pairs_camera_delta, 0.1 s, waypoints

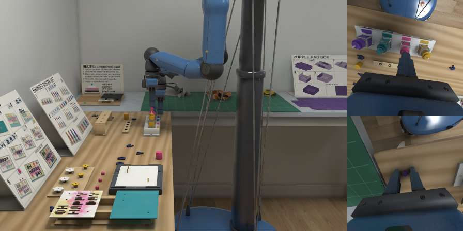R -71 -22 2306, -1 97 24, 1 24 -97, 27. L -99 -54 1979, -1 97 23, 1 23 -97, 0. Base. Camera 536, 1 -97 -23

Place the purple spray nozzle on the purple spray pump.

R: position x=-1 y=+0 z=+0 rotation rx=-0.2 ry=+0.0 rz=+0.1 grip=-21 | L: position x=+0 y=+1 z=+1 rotation rx=+0.1 ry=-0.4 rz=+0.6 grip=+38 | base forward=+0 left=+0 turn_left=+0.0
